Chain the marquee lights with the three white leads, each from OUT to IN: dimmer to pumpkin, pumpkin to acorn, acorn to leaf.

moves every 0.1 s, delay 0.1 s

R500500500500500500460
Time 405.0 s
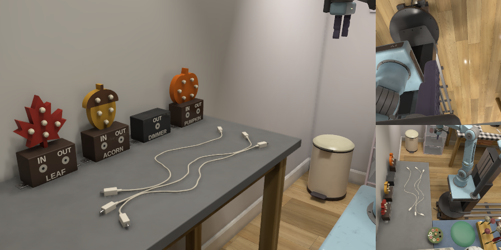C520 R608529510499600500562501579072e619469429

R496502497500499501460
R488505493501497501460
R478510488502495502466
R468515483502493503500
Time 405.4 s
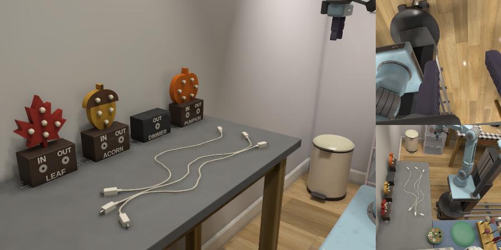C520 R605531508498600501559500581038e619469428

R461517478502492504500
R458519476503493504500
R457520475503493504500
R457519475502493503500
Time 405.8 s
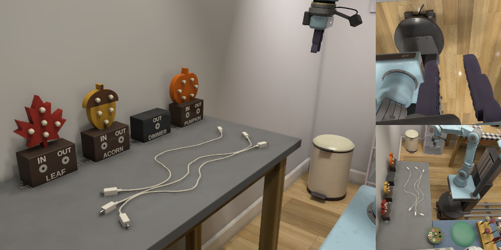C520 R585540497491600504549500587025e617468420

R457519476502492503500
R456520475502492504500
R457520475502493505500
R457519475502493504500
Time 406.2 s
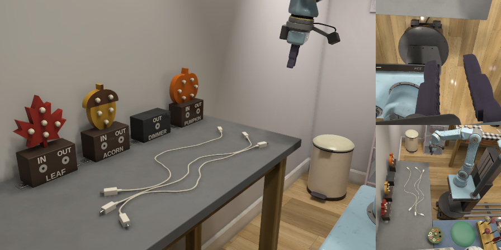C520 R569547487486599506540500592025e615468419

R457519475501492504500
R457519475501492504500
R457519475501493504500
R456520475501493505500
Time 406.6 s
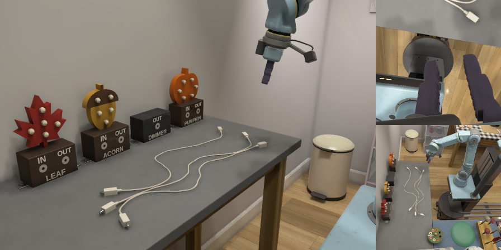C520 R548557474479598506528500596025e611468422

R456520475501493505500
R456519475501492505500
R457519475501492504500
R457520475501493504500
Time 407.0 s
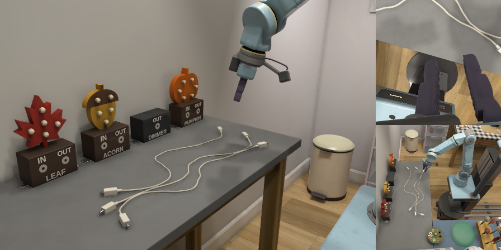C520 R529566463473596504517500599025e602471428

R456519475501493505500
R457519475501493505500
R457519475500493505500
R457519475500492504500
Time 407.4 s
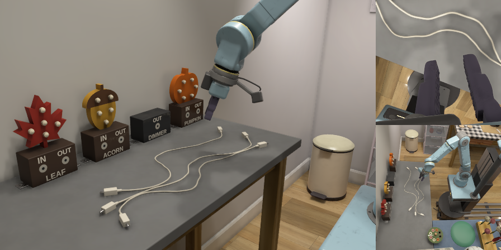C520 R512573453467594502507500600025e593474433

R457519475500492504500
R456520474500493505500
R458519475500493505500
R459519476500493504500
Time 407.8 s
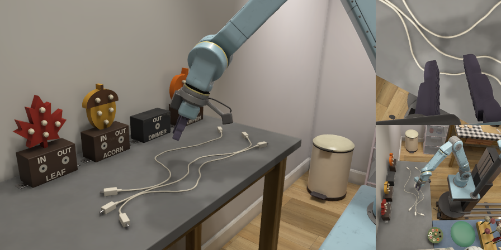C520 R493582441461592498496500600025e577481436

R459520476500493504500
R460521477500493505500
R465523479499493505500
R468526481499493505500
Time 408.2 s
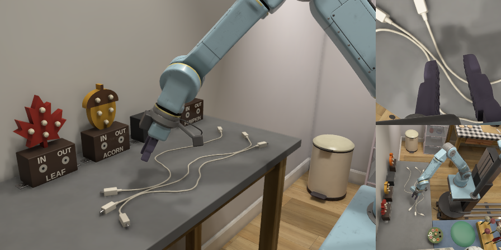C520 R474592430455589492483500599025e559493436

R474523485500493504500
R483518490500494503500
R491512495499497502500
hold
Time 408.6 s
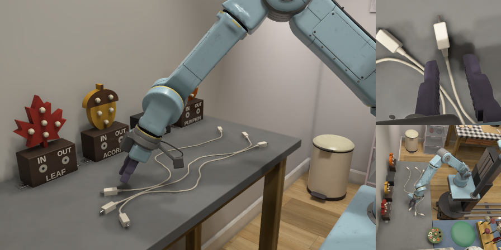C520 R466601424452587488475500597025e551501438

hold
hold
R499500501
R494503499
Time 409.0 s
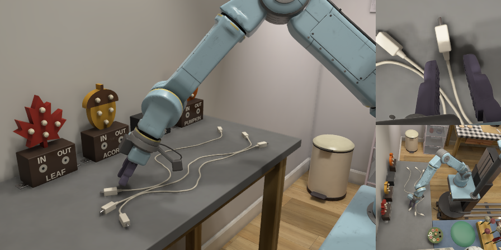C520 R466601424452587487475500597025e551501438

R489506497
R488510496501499500500
R489511497
R491511499
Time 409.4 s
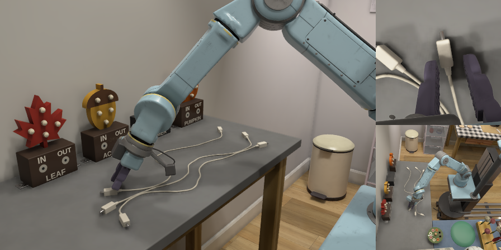C520 R461605423452587488475499597025e546505436

R494510500
hold
R499501500
hold
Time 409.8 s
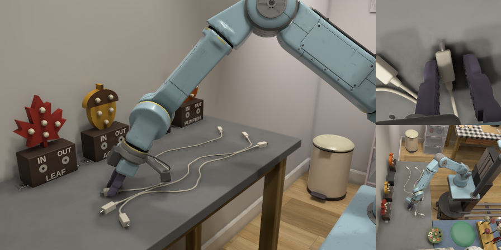C520 R459607423452587488475499597025e544508436

R500500500500500500475
hold
hold
hold
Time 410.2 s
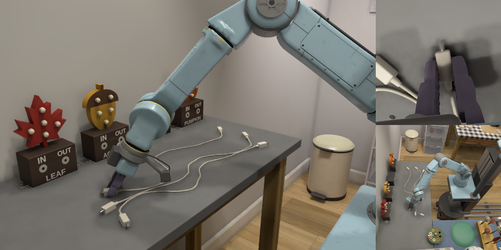C520 R459607423452587488475499597013e544508436

hold
hold
hold
hold
R500492502
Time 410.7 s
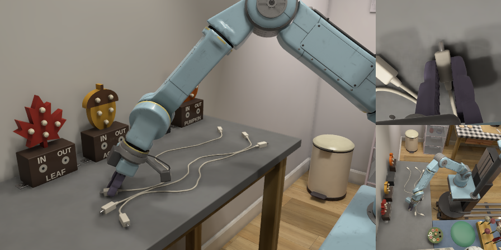C520 R459607423452587488475499597013e544508436

R502484505500501500500
R506477516500503500500
R509475528500506500500
R513475538500511500500
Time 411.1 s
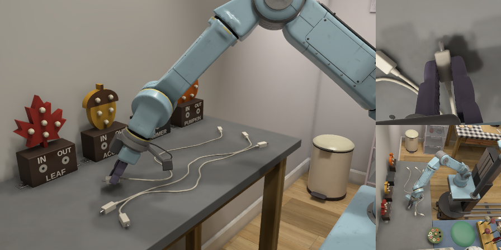C520 R461600428451587490478499598013e548504437

R514479542500514500500
R516486545500515500500
R517491548500515500500
R518496548500515500500
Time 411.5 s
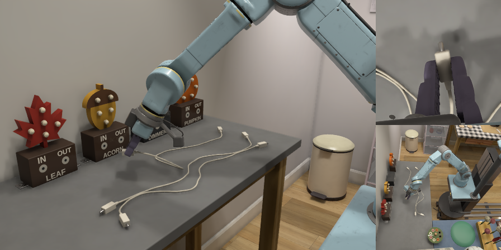C520 R467592447450587500499500600013e556497441

R518498549500515500500
R518500549500515500500
R518500549500515500500
R518500548500515500500
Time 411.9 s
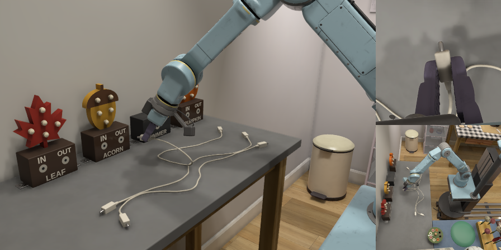C520 R475591469451587511521500598013e561495445

R518500548500515500500
R518501547500515500500
R517503546500515500500
R513509541501515500500
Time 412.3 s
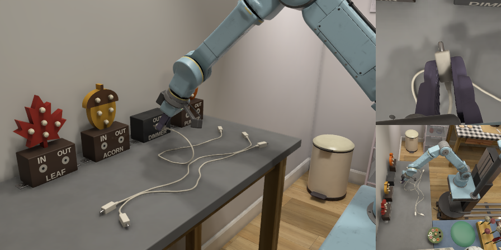C520 R483591490455587521543500590013e563496449

R508515535501515500500
R503517524500512500500
R501515514500509500500
R500509506500505500500
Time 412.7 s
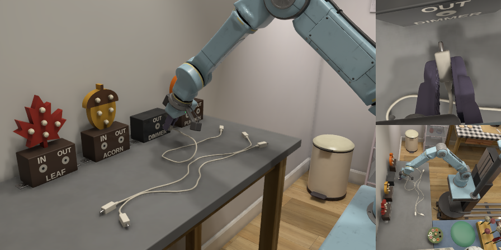C520 R486597503460587530560500580013e559501452

hold
hold
hold
hold
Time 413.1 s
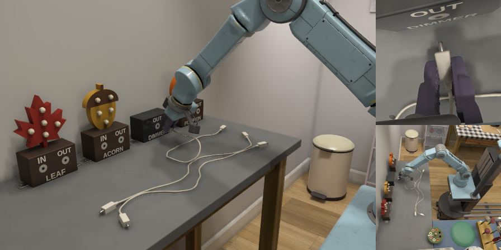C520 R485599504461586531562500578013e557502451

hold
hold
hold
hold
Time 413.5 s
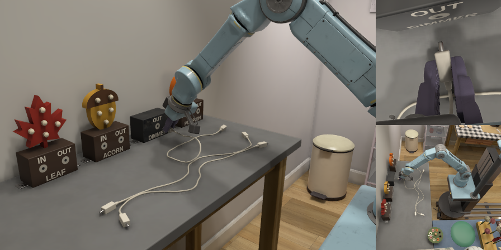C520 R486599504461586531562500578013e557502451

hold
hold
hold
hold
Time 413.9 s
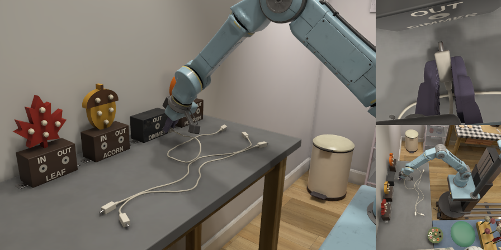C520 R486599504461586531562500578013e557502451

hold
R496500505500501500500
R493500509
R492501510
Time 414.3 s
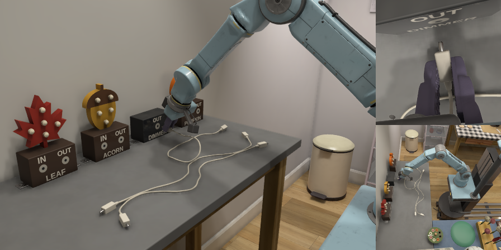C520 R484599506461587531563500578013e556504452

R492500508
R493500506
R493500505
R494500505
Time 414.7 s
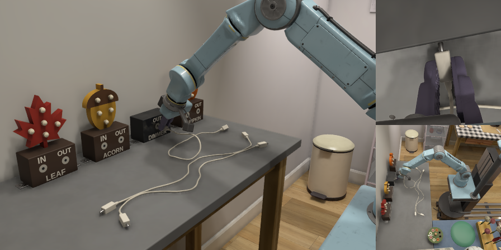C520 R481599508461587531563500578013e555506454

R493500506501500500500
R493500507
R493500507
hold
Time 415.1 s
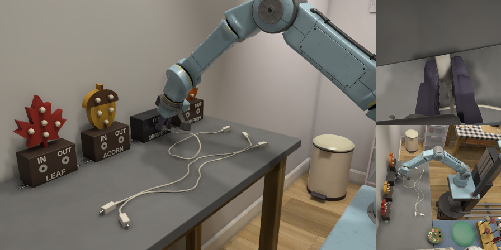C520 R480599509462587531563500577013e553508454

R494500506
R498500503
R501500500
R502500500
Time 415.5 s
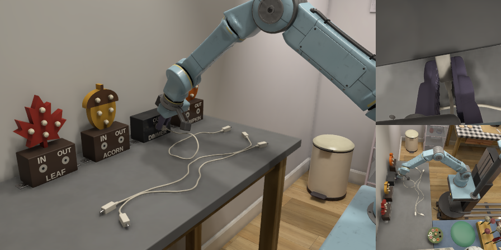C520 R480599509462587531563500578013e553508454

hold
hold
R501500500500500500512
hold
hold
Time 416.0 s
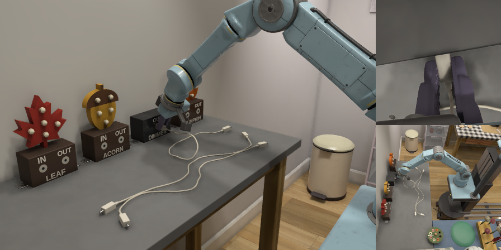C520 R480599509461586532563500578016e554507454

hold
R502496498
R504488495
R507481494500501500500
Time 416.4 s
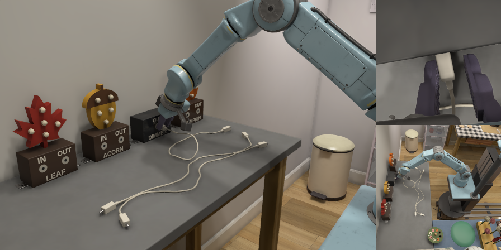C520 R480598509461586532563500578025e555506453

R512479495500503500500
R517484499500507499500
R518491504500512499500
R518497508500516500500
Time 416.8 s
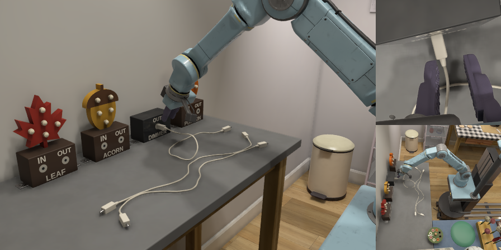C520 R485590508463586534567500574025e558500449

R519500510500518500500
R520500510500519500500
R520500509500519500500
R520501510500518500500
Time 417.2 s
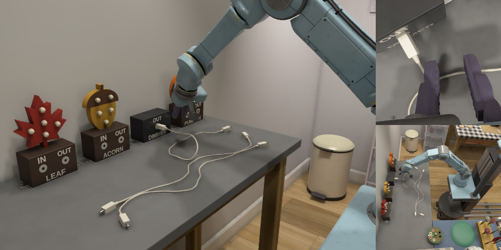C520 R494590512474587543586500551025e554499441

R520501510500518500500
R520501510500519499500e492504492
R519500509500518499500e492505493
R520500510500518500500
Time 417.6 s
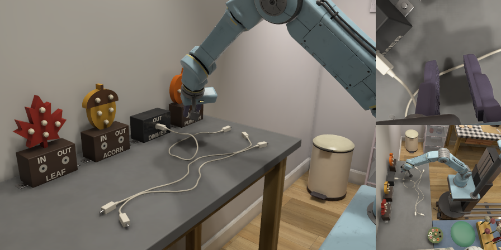C520 R502590516486587548596500529025e551500438

R520500509500518500500
R520501509501519500500
R519502509501519500500
R519503508500518500500
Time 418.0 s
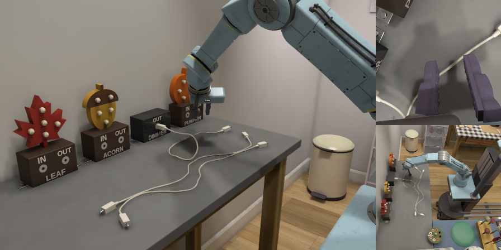C520 R511590520499586550600500502025e547503435

R519503508500518500500
R518504508500518499500
R517507507500519499500
R516509507500519500500
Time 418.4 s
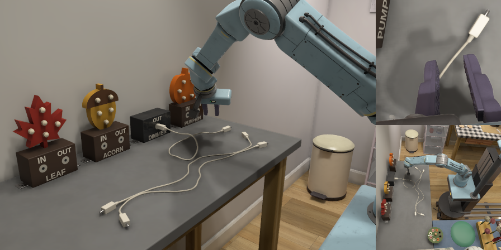C520 R519591523513586549597500474025e543508435

R514511505500518500500
R511512504500518500500
R508512502500518500500
R506511502500518500500
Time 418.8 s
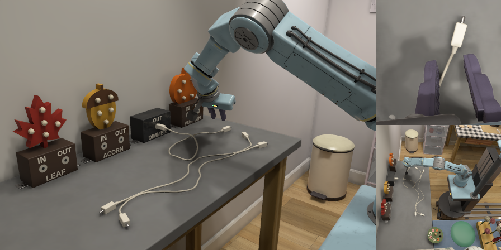C520 R525596526526586543585500448025e539515437

R505510501500519500500
R504508501500517500500
R503505500500513500500
R503503500500509500500
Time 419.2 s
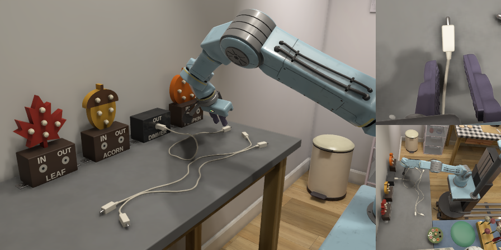C520 R527600526537587534568500427025e535524439

hold
hold
hold
R504503504500501500500
